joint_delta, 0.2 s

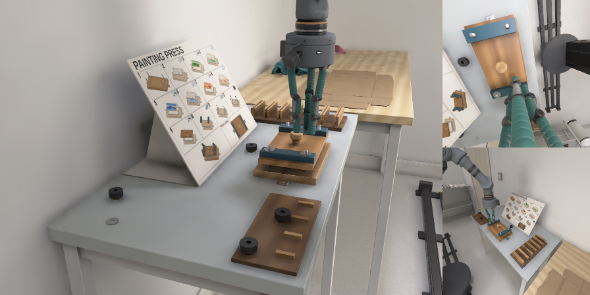R joints 1 26 30 109 -12 48 22, 535 -158 110, 0 1 -100, -87 -49 0, 22. Torso joints 731. Base. Camera 386 721 416, 34 -86 -37, -93 -36 -2

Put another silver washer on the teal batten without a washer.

R562500525450488528433494 B500500500
